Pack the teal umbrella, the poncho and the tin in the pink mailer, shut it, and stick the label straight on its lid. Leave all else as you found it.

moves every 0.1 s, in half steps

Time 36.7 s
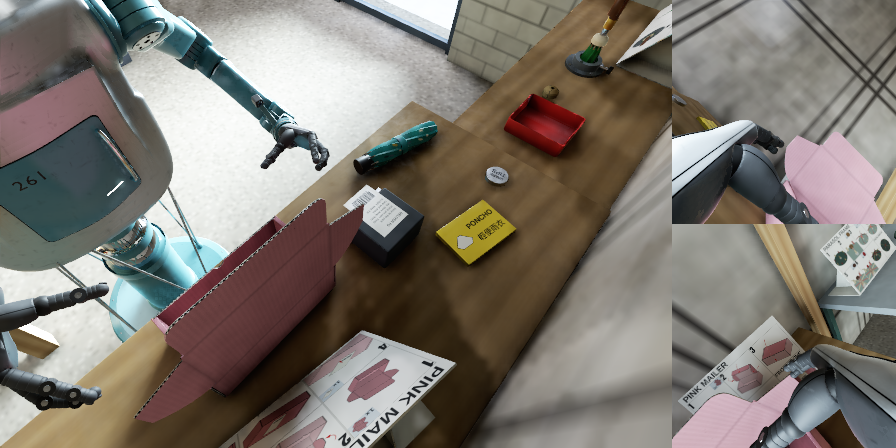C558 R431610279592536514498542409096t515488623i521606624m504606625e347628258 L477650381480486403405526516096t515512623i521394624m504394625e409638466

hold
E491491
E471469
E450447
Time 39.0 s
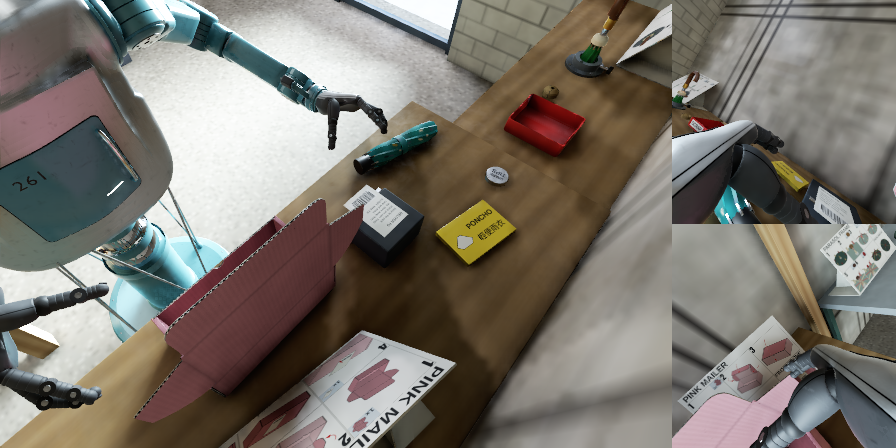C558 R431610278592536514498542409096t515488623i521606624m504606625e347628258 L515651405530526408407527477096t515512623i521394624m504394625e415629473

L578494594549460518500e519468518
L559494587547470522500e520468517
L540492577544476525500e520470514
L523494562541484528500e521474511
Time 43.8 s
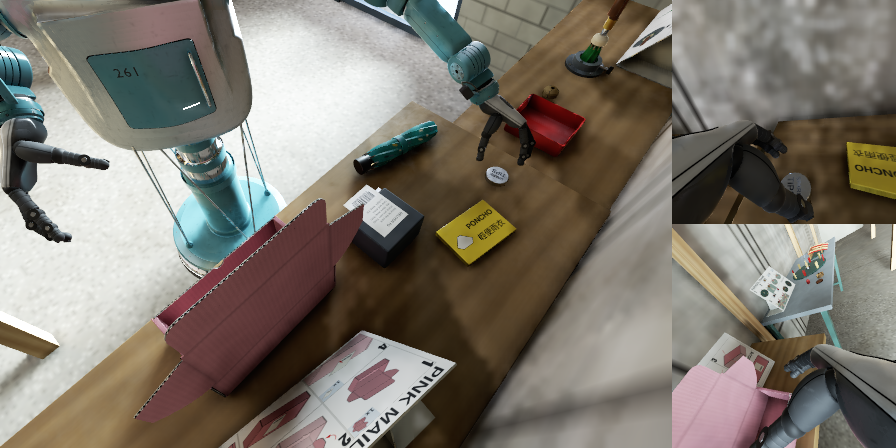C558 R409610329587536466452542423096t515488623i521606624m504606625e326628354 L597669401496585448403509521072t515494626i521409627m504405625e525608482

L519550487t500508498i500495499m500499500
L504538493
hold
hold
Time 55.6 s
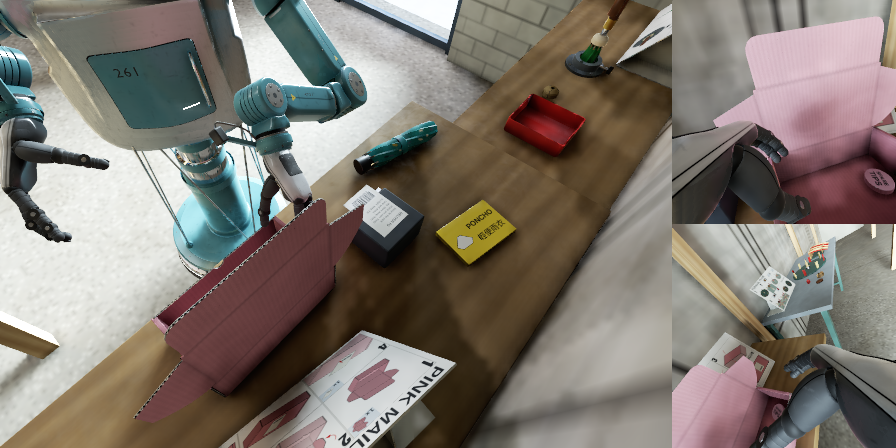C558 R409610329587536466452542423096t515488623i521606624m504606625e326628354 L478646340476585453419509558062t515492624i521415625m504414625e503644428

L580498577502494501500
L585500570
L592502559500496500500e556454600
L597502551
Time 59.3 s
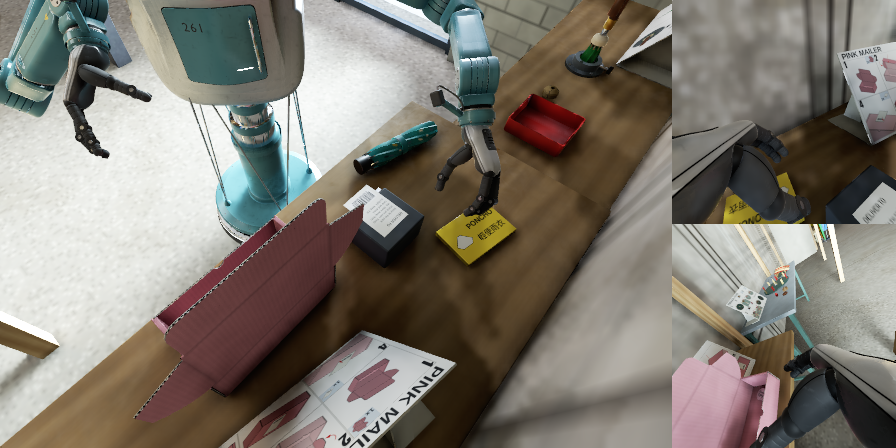C558 R412610368575536445434542437096t515488623i521606624m504606625e339628413 L559650359461585464441506580062t515492624i521415625m504414625e563613469

hold
hold
Li500499500
Lt500508501i500490499m500496500
Lt499523498i500474493m500482497
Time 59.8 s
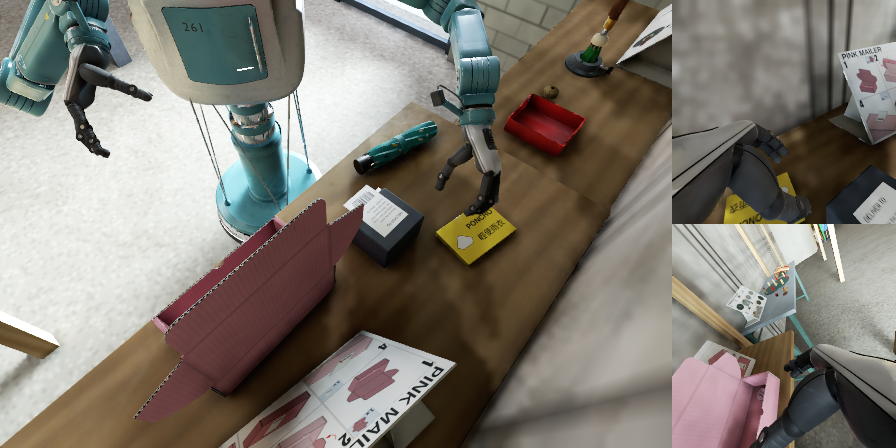C558 R413610368575536445434542437096t515488623i521606624m504606625e339628413 L559650359461585464441506580065t515493624i521412625m504414625e563613469

Lt500535490i500467489m500468491
Lt499533485i500470486m500467488
Lt500523484i500479487m500473486
Lt500511490m500484490
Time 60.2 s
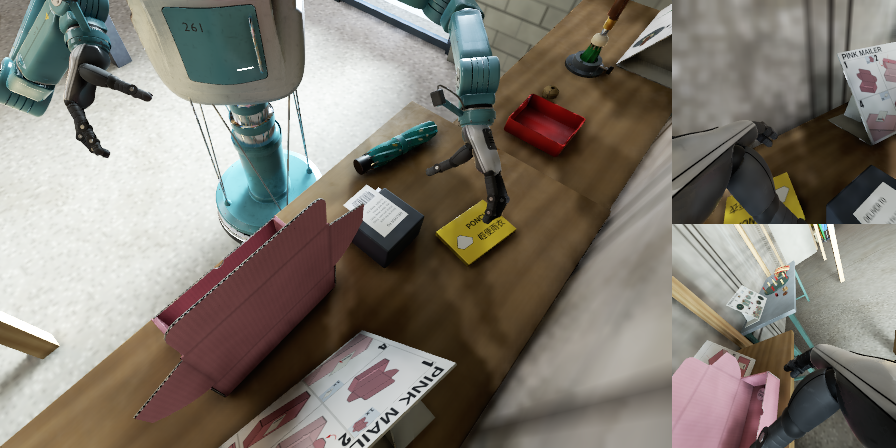C558 R413610368575536445434542437096t515488623i521606624m504606625e339628413 L559650359461585464441506580096t514531612i521376611m504377613e563613469

Lt501505495
Lt501502498i500498499
L506504500t500496504i500503504m500504504
L526520502t500490508i500509508m500510509
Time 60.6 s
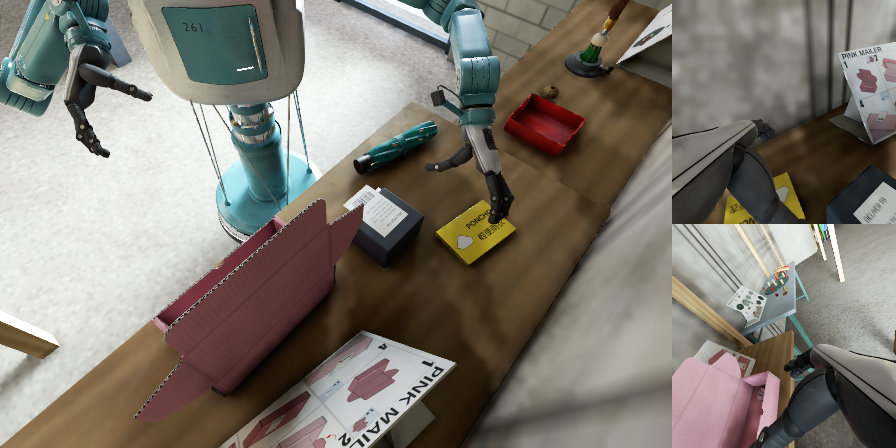C558 R413610368575536445434542437096t515488623i521606624m504606625e339628413 L559650359461585464441506580096t515536607i521371608m504370609e563613469

L546538503t500488509i500513510m500512510
L566554504t500490507i500507505m500511508
L576562504t500493504i500506504m500506504
L572570504500500500500t500500501i500501501m500501500
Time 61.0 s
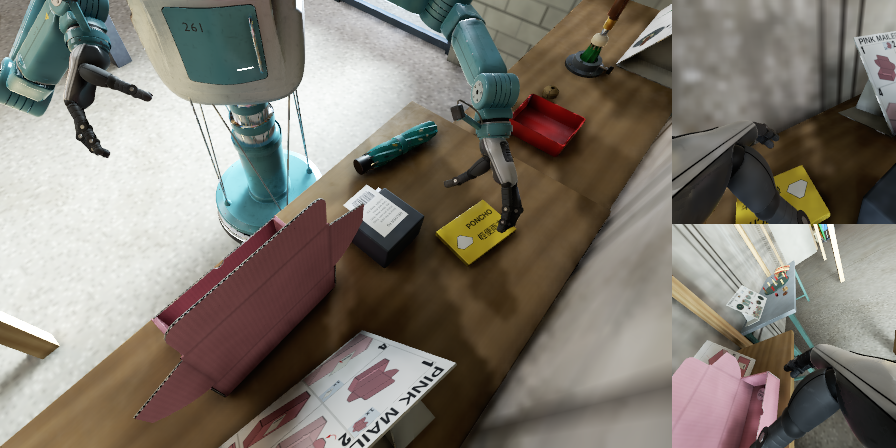C558 R413610368575536445434542437096t515488623i521606624m504606625e339628413 L572660360460585465441506580096t515523617i521382616m504384619e561617468

L554572501t500508494m500501500
L526566498t500503498i500502502m500501501
L504552494t500499499
L498528496t500498501
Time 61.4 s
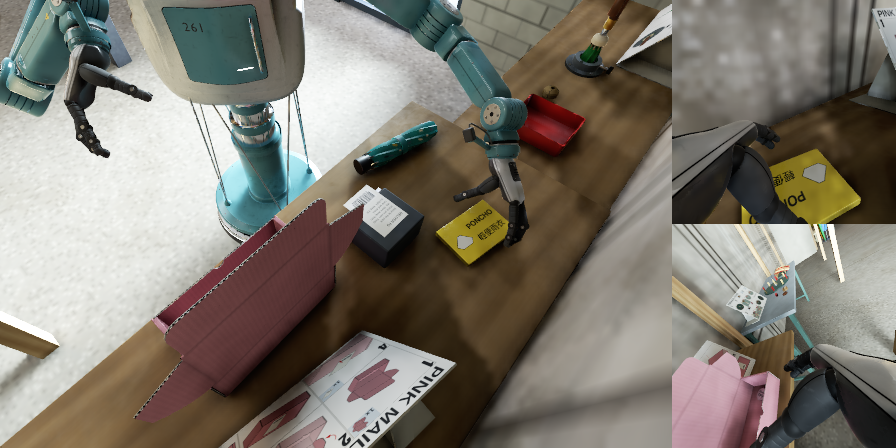C558 R413610368575536445434542437096t515488623i521606624m504606625e339628413 L578674359460585465441506581096t515526615i521384619m504384620e557625463

Lt500497502i500501500
Lt500497502i500502500m500501500
Lt500500499i500500499m500500499
Lt500497501i500501500m500501500
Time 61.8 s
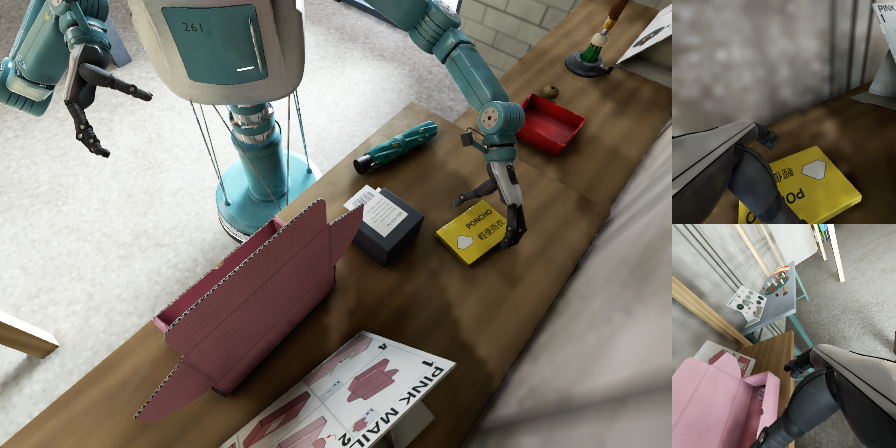C558 R413610368575536445434542437096t515488623i521606624m504606625e339628413 L578675359460585465441506580096t515523617i521386619m504385620e556625462

L498514500t500492505i500506504m500506504
L494532498t500489507i500510506m500511506
L494532496t500491505i500510506m500511505
Lt500493503i500511503m500511502
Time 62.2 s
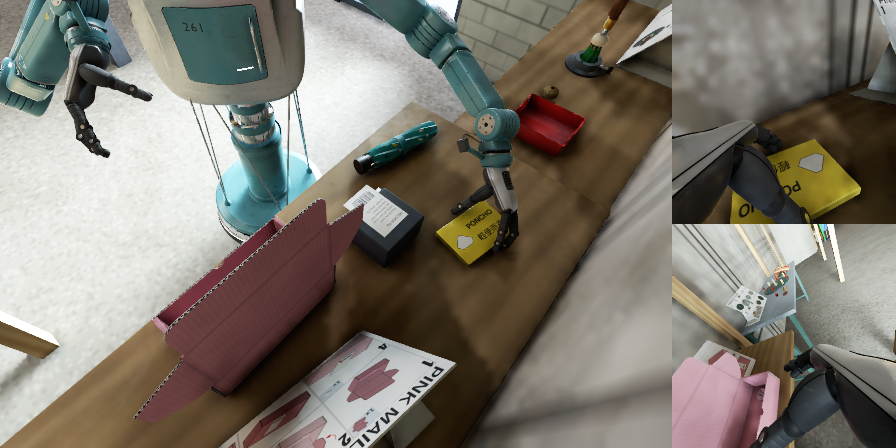C558 R413610368575536445434542437096t515488623i521606624m504606625e339628413 L577679359460585465441506580096t515514622i521394624m504395625e555628461

Lt500495501i500504501m500505500
Lt500496501i500503500m500504500
Lt500495502i500498500m500500501
Lt500487503i500503501m500503500
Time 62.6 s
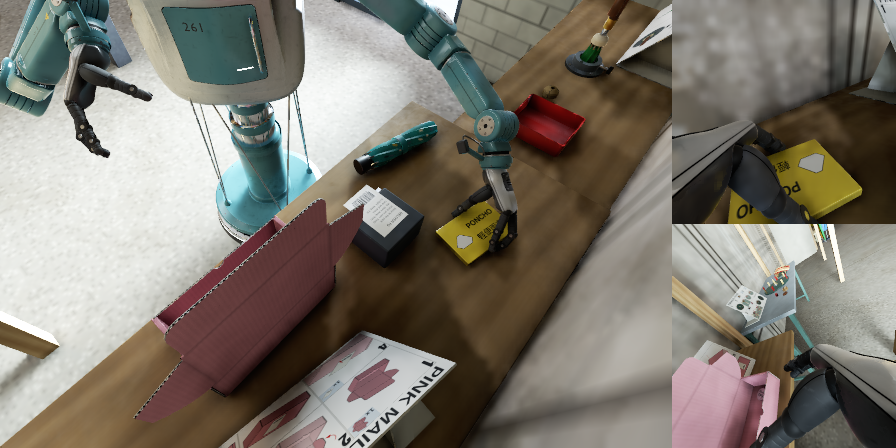C558 R413610368575536445434542437096t515488623i521606624m504606625e339628413 L577680359461585465441506580096t515512623i521400626m504399626e554628461

Lt500479504i500509502m500506500
Li500511502m500507500
Lt500481503i499512502m500511500
Lm501514500
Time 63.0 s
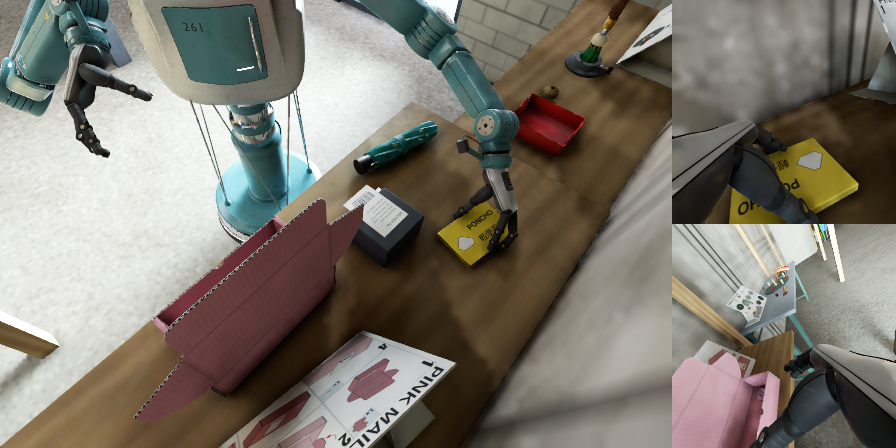C558 R413610368575536445434542437096t515488623i521606624m504606625e339628413 L577679359461585464441506580091t516506625i522404627m503396625e555628461

hold
Lt499483503m501514501
hold
hold
hold
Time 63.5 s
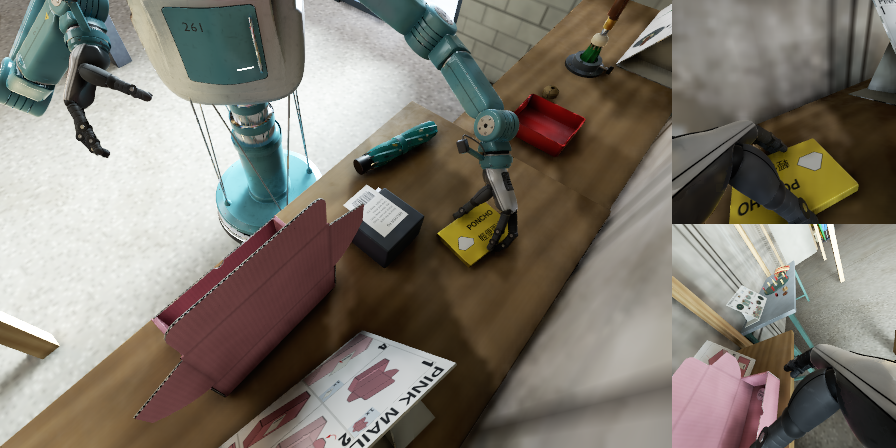C558 R413610368575536445434542437096t515488623i521606624m504606625e339628413 L577679359461585464441506580090t515506625i522405627m503397625e555628461

L500478502
L498456506500500500500
L487442521
L469446544500502500500
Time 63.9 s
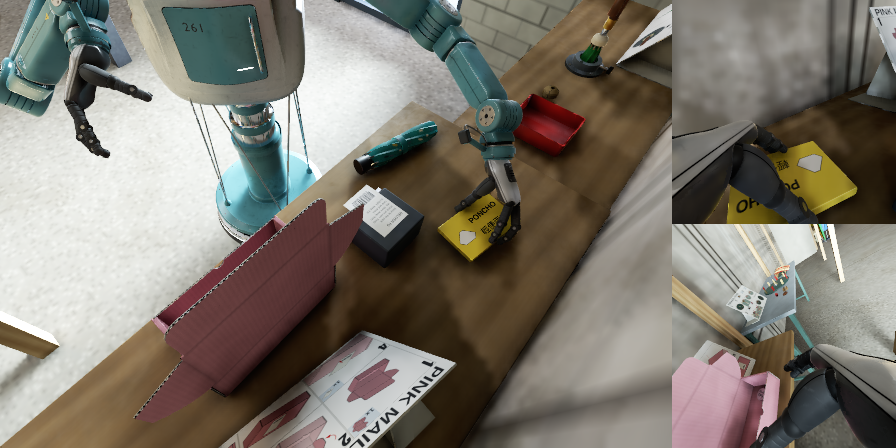C558 R413610368575536445434542437096t515488623i521606624m504606625e339628413 L576672361461585464441506580090t515506625i521406627m503397625e558623466

L454454559500504500500e529446580
L444462567500506502500e509474583
L437464574500506502500e487512587
L439462583500506500500e475524593
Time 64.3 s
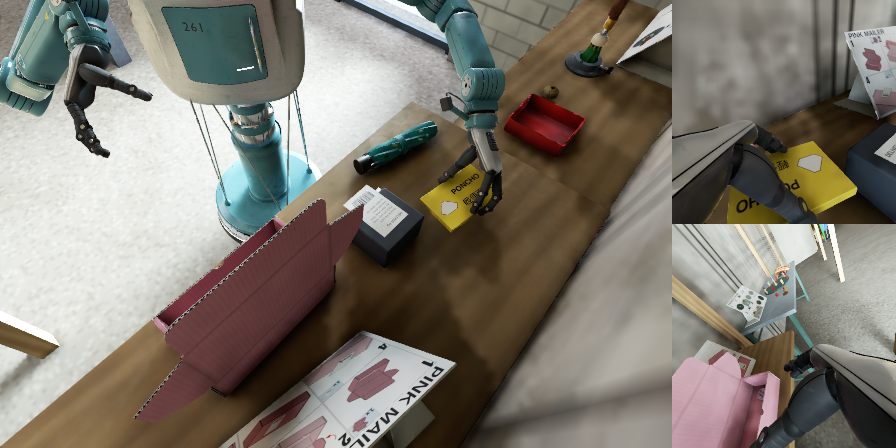C558 R413610368575536445434542437096t515488623i521606624m504606625e339628413 L565664375459585465443507582090t515506625i521406627m503397625e560618483

L439464585t499483503i499505501m502515501
L435462582500504500500
L426462572500504502500
L415462557
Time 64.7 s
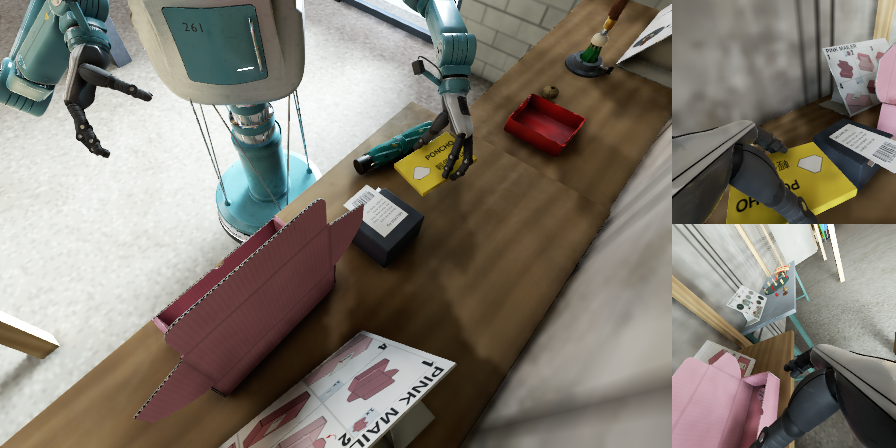C558 R413610368575536445434542437096t515488623i521606624m504606625e339628413 L552656391459585466445507583090t515506625i521407628m504397626e553623501

L406468529
L400474500502498500500
L400480468502496502500
L405488444500494502500
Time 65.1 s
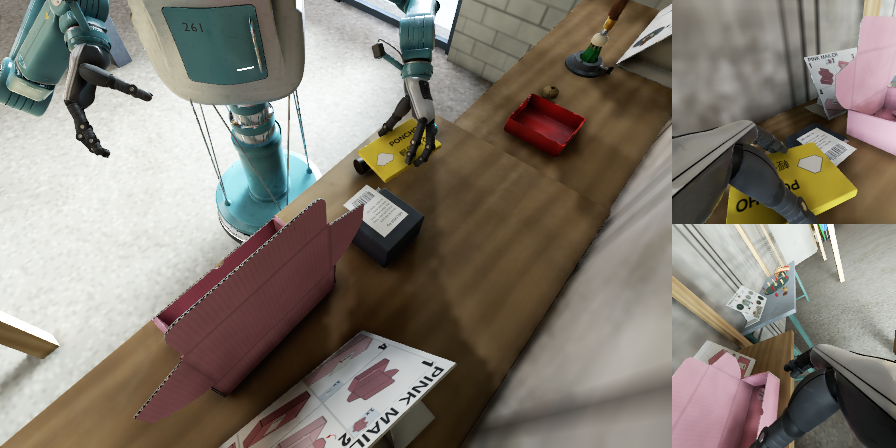C558 R413610368575536445434542437096t515488623i521606624m504606625e339628413 L531650393459585466444506583090t515506625i521407628m504397626e551627500

L414494429500494502500
L420496423500494500500
L427498420500492500500
L427498418500492500500t500483503i498503500
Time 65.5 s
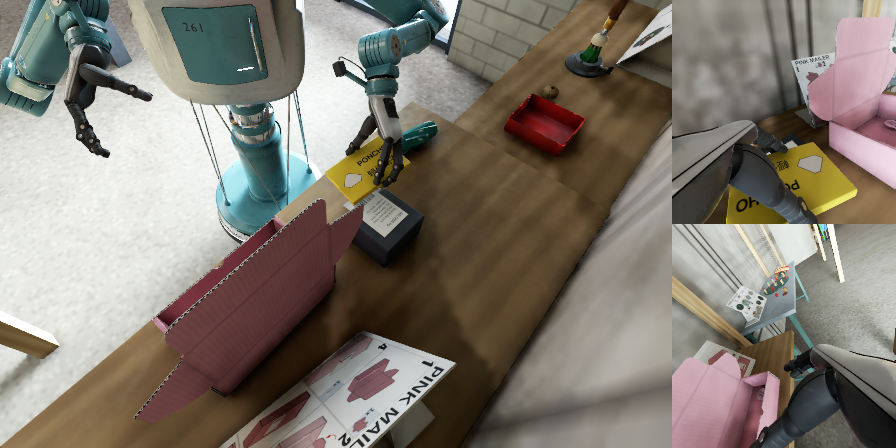C558 R413610368575536445434542437096t515488623i521606624m504606625e339628413 L514649377461585464440506580090t515506625i521407628m504397626e553632475

L423498417500492502500
L421498417500492502500
L421498417498492500500
L423498419498494500500
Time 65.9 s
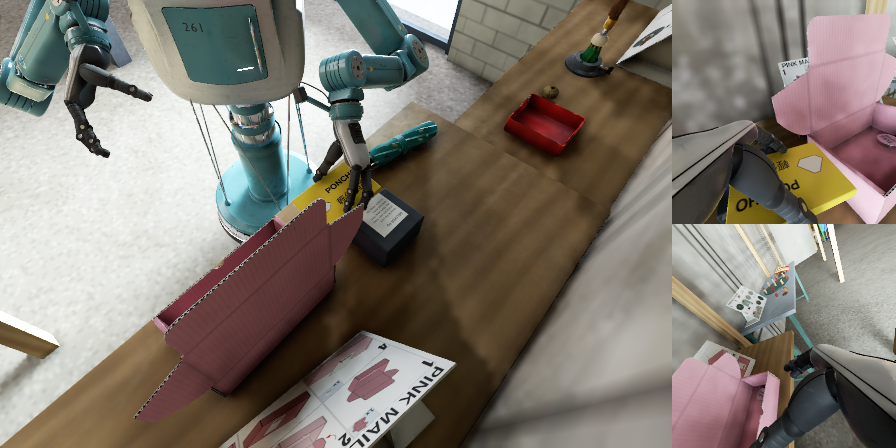C558 R413610368575536445434542437096t515488623i521606624m504606625e339628413 L498649360463585462435506576090t515506625i520406627m504397626e538642451

L423498419500494500500
L423498419500492500500
L423498417500492500500
L423500417498492500500
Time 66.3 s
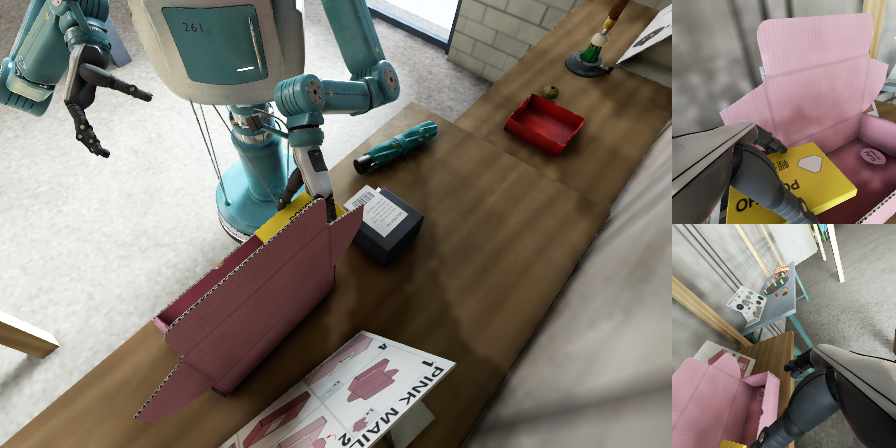C558 R413610368575536445434542437096t515488623i521606624m504606625e339628413 L481649343465585460431506572090t515506625i520406627m504397626e520644432

L425500419498492502500
L424500421500492502500e428466434
L436500430500494500500e439460442
L451500445498494500500e448468459
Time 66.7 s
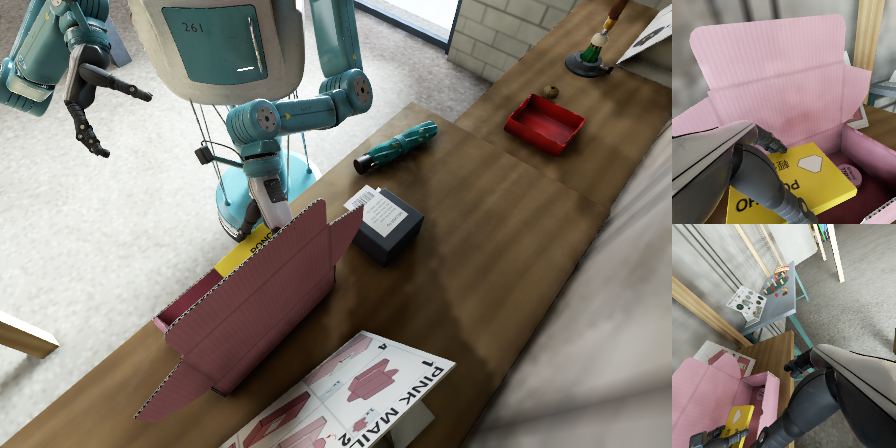C558 R413610368575536445434542437096t515488623i521606624m504606625e339628413 L466649326468585459427506568090t515506625i520406627m504397626e504637418

L470500468
L489502487
hold
hold
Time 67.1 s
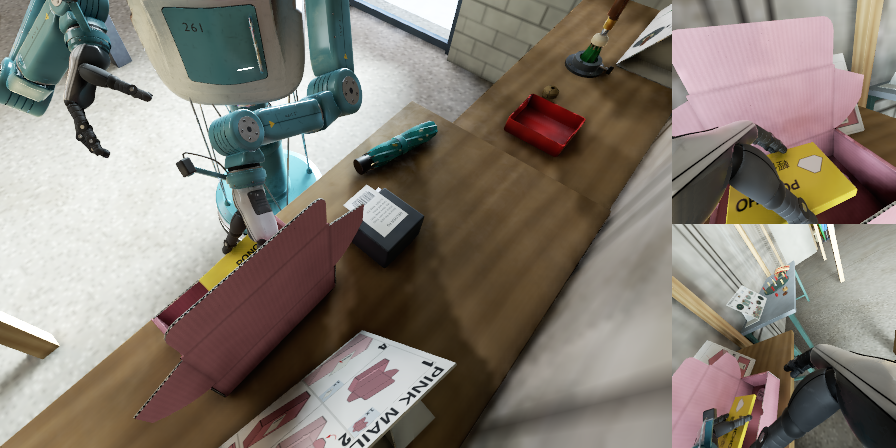C558 R413610368575536445434542437096t515488623i521606624m504606625e339628413 L462649322468585457426506567090t515506625i520406627m504397626e500635415

hold
L508522492
L517546485
L519564485
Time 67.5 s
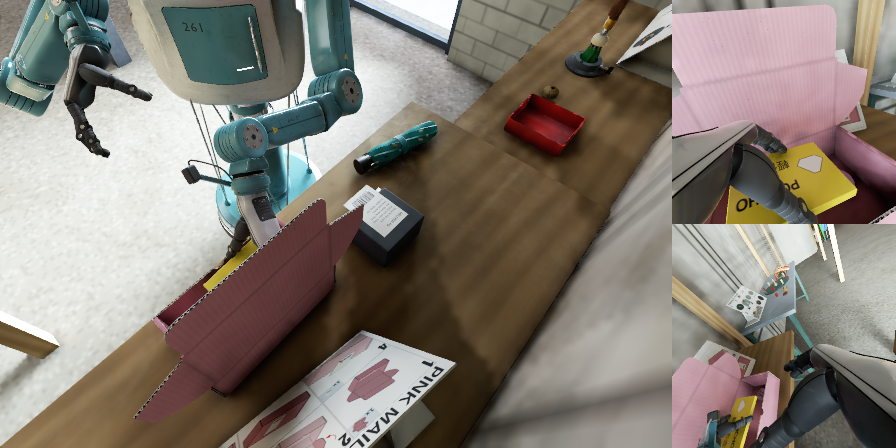C558 R413610368575536445434542437096t515488623i521606624m504606625e339628413 L464654320468585457426506567090t515506625i520406627m504397626e500636416

L513570491
L506576496
L500574498
L500562500e495510510
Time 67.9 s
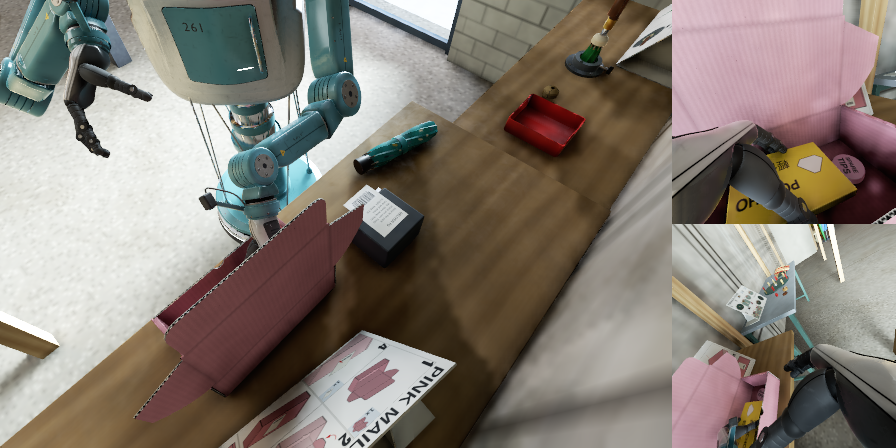C558 R413610368575536445434542437096t515488623i521606624m504606625e339628413 L465669319468585458426506567090t515506625i520406627m504397626e499640419

L500546500t500485503m502516501e498506506
L502536502e498506504
L498532502
L500518500
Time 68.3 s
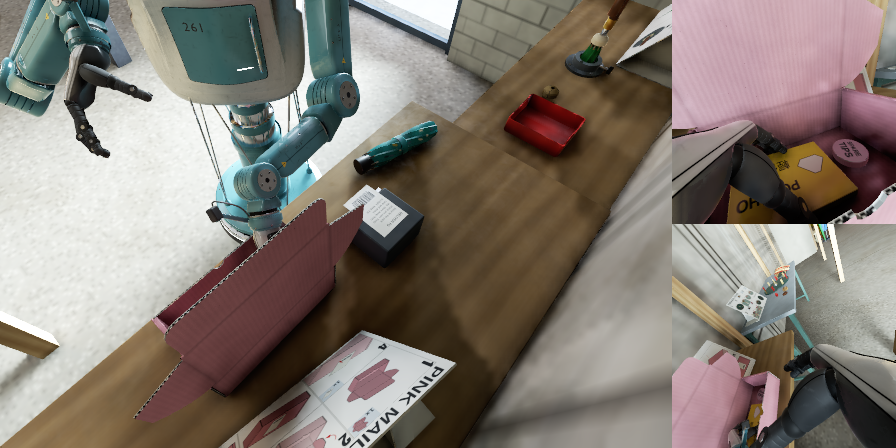C558 R413610368575536445434542437096t515488623i521606624m504606625e339628413 L465677319468585457426506567090t515507624i520407627m504398626e499641421

L500506500
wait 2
Lt500492502i500501500m501507500
L500498500t500501500i499500500m500501500
Li500499500m500499500
L500492500t500501500i500498500m500499500
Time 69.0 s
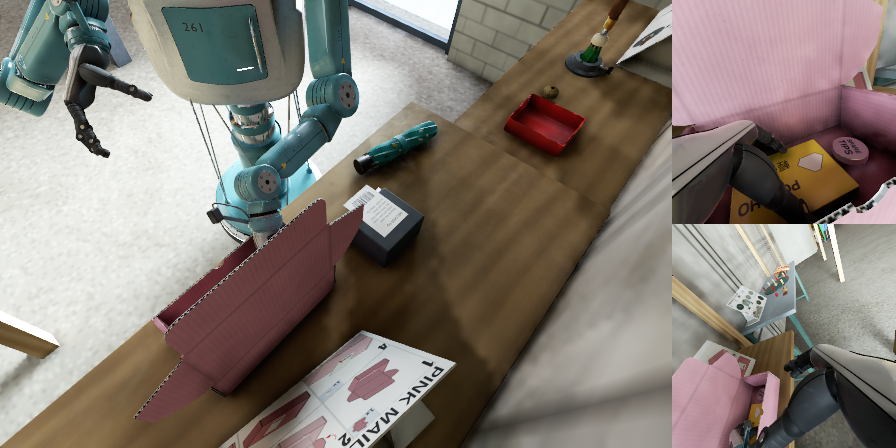C558 R413610368575536445434542437096t515488623i521606624m504606625e339628413 L465678319468584457426506567092t515509624i520407627m504396626e498641421

L500472500t500501500i500497500m500498500
L500448500t500502499i500497499m500497499
L500428500t500504499i500494498
L500416506i500491497
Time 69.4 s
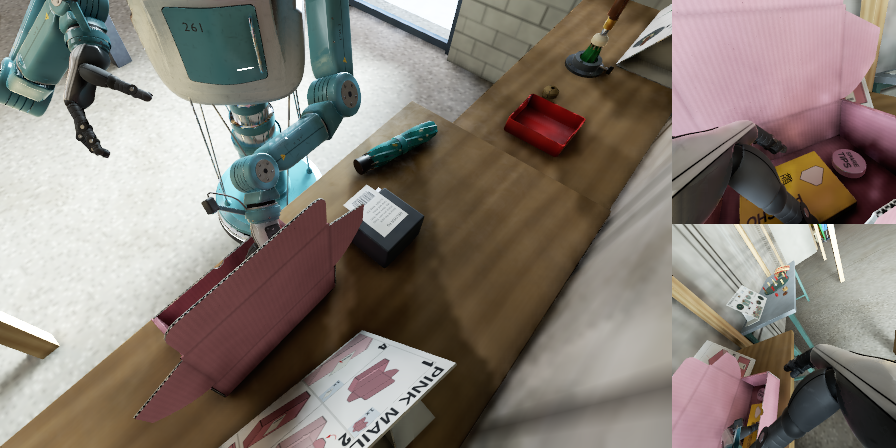C558 R413610368575536445434542437096t515488623i521606624m504606625e339628413 L465668319468584457426506567096t515510623i520405627m504393625e500640420

L503406518t500503499i501489497e519484487
L508408535i501490497e528488494
L527432558500504500500
L546458575500508502500
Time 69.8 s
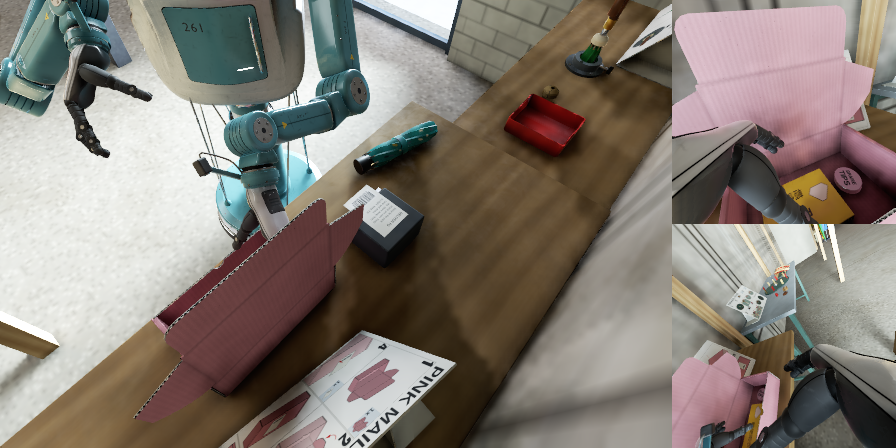C558 R412610368575536445434542437096t515488623i521606624m504606625e339628413 L468650326467584457427506568096t516513623i521394624m504393625e506639419

L561486586502510502500
L567504586500512502500
L569512586500512502500e591516582
L571512586500512502500
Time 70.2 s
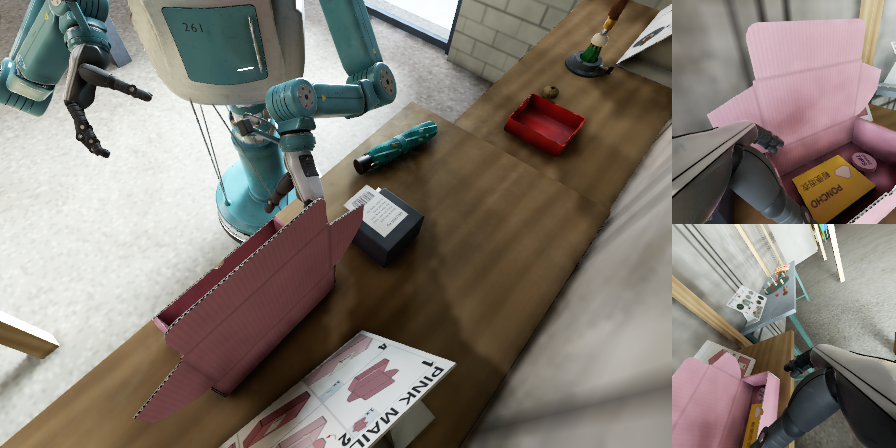C558 R413610368575536445434542437096t515488623i521606624m504606625e339628413 L481649344463583459432506573096t515513622i521393624m504393625e523644434

L573512588500512502500
L571514588500514502500
L571512588500514502500
L571512586500512502500
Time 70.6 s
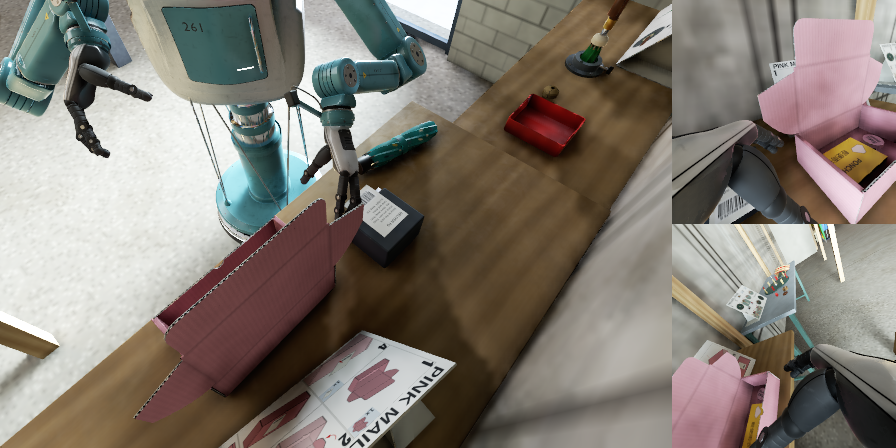C558 R413610368575536445434542437096t515488623i521606624m504606625e338628413 L496651362458583462439506579096t515513622i521393624m504393625e542641455

L571512586500510502500e585430619
L569510586500510502500e585400617
L561508580500510502500e560404608
L550506571500508502500e520446603
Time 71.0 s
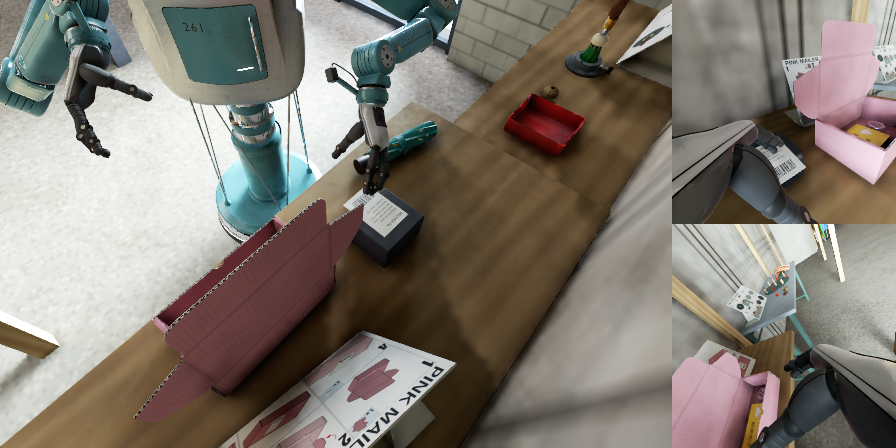C558 R413610368575536445434542437096t515488623i521606624m504606625e339628413 L510653380454582465445505583096t515513622i521393624m504393625e558624480

L552506571500504502500e481492611
L561508580500502502500e461504626
L569508588
L569506590498498502500
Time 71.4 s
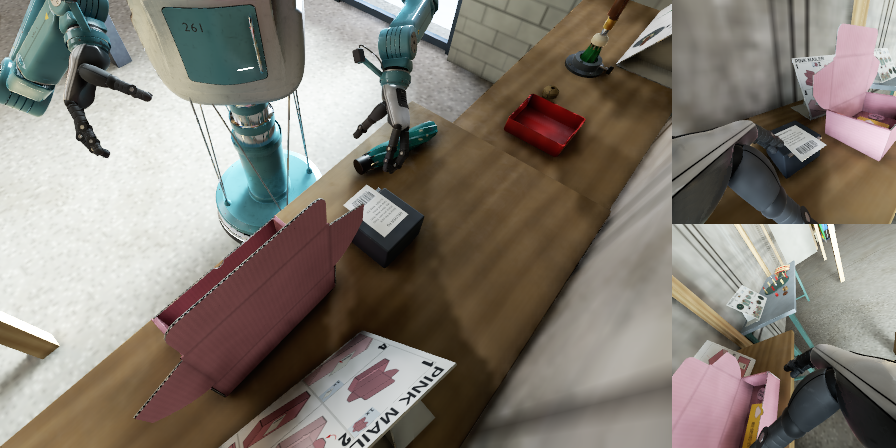C558 R413610368575536445434542437096t515488623i521606624m504606625e339628413 L522654396452581465447505585096t515513622i521393624m504393625e552621505

L569504590498496502500e443468611
L569504590500494502500e430482600
L563508586500494502500e423498582
L556516577498494502500e424510560
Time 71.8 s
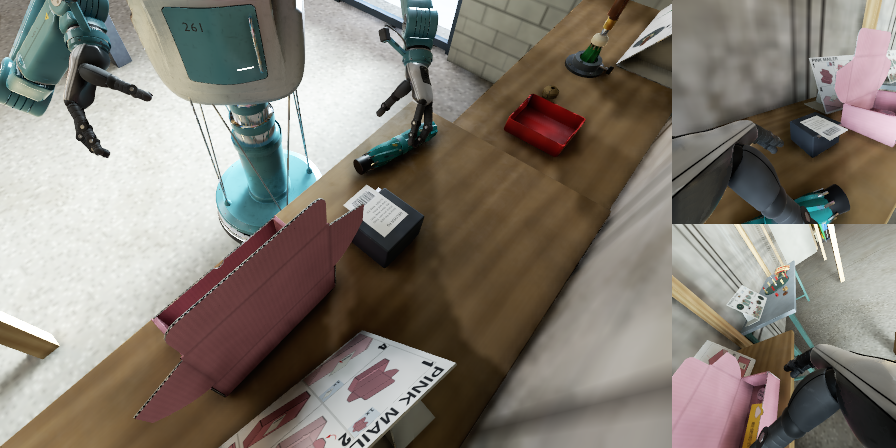C558 R413610368575536445434542437096t515488623i521606624m504606625e339628413 L536655415452579462444505583096t515513622i521393624m504393625e539617526

L539530558e436524536
L514546527e453542509
L498544502e470546492
L496524496
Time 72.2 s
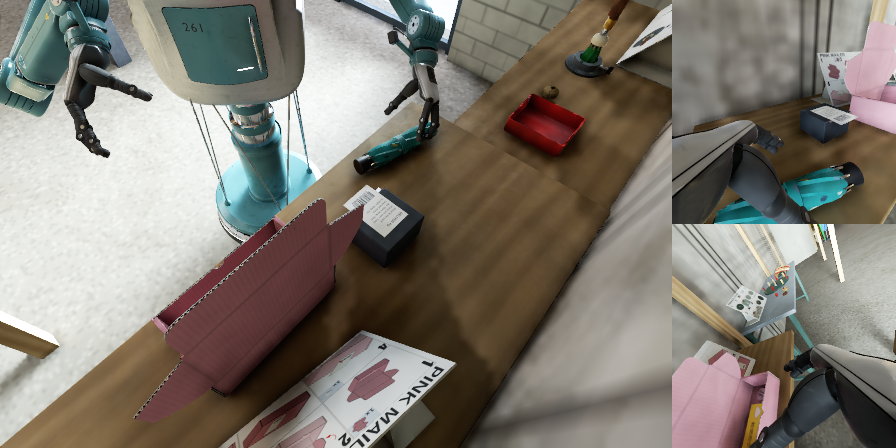C558 R413610368575536445434542437096t515488623i521606624m504606625e339628413 L541663422452578461443506582096t515513622i521393624m504393625e528624530

hold
hold
hold
L496518498t500498501i500503501m500503500
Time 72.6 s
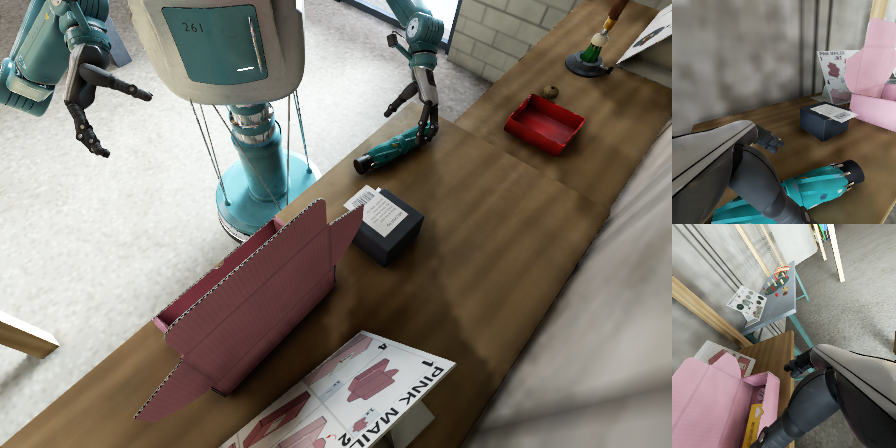C558 R413610368575536445434542437096t515488623i521606624m504606625e339628413 L541664422452579461443506582096t515513622i521393624m504393625e528625529

L494536494t500493502i500508501m500508500
L492546492t500488502i500512501m500512500
L492546494t500489501i500510500m500513500
L492544494t500489500i500511500m500513500
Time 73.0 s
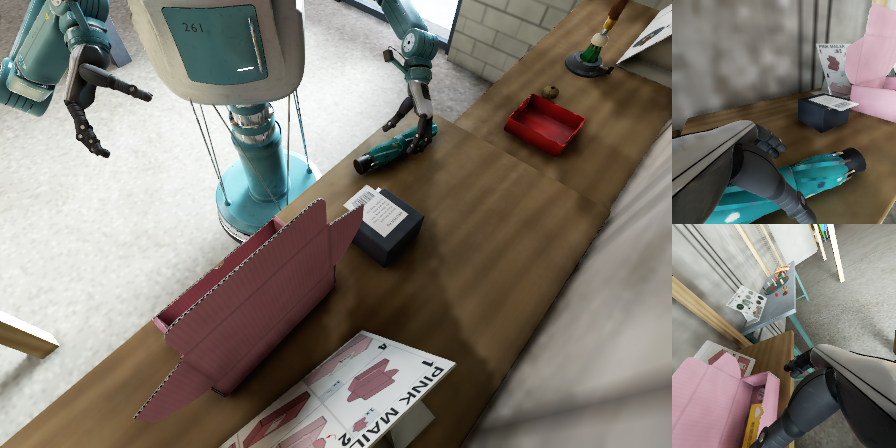C558 R413610368575536445434542437096t515488623i521606624m504606625e339628413 L539673420452579461443506582081t515503624i521407625m504406625e526628527

L494538496500502500500i500513500m500512500
L498524496i500513500m500512500
Lt500497498i500512500m500512500
Lt500492499i500512500m500512500
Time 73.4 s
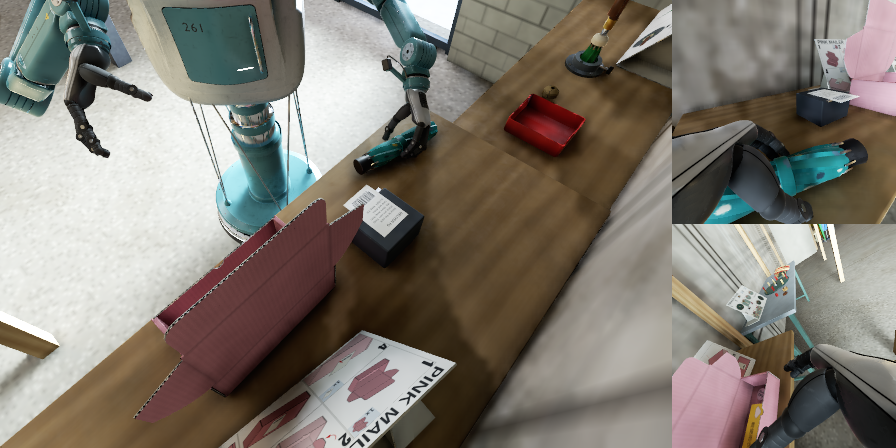C558 R413610368575536445434542437096t515488623i521606624m504606625e339628413 L539677420452579461443506582058t515495624i521422625m504422625e526630526

Lt500488500i500510500m500511500
Lt500487500i500499500m500505500
Lt500488500m500504500
L498502502t500501500i500501500m500501500
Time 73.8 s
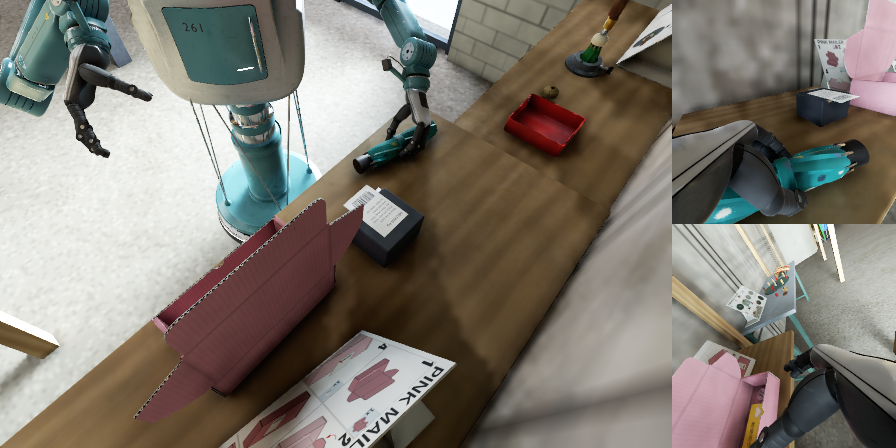C558 R413610368575536445434542437096t515488623i521606624m504606625e339628413 L539677420452579461443506582043t515484624i521424625m504427626e526630526

Lt500494500i500510499m500505499
Lt501484497i499516497m500509497
Lt502475495i499518496m501511497
Lt502475494i499516496m501509497
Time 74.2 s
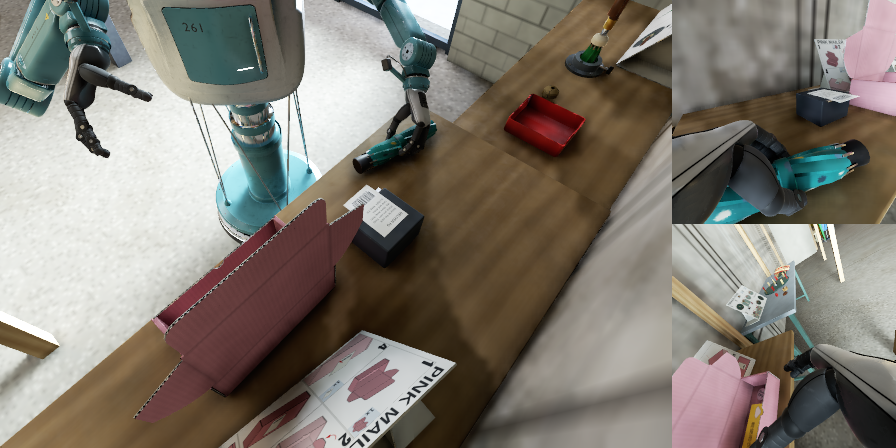C558 R413610368575536445434542437096t515488623i521606624m504606625e339628413 L539677420452579461443506582039t515483624i521428625m504429625e526630526

Lt502473494i499518496m501511497
hold
Li499519495
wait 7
L500476500
L496452494
L482442473498500500500
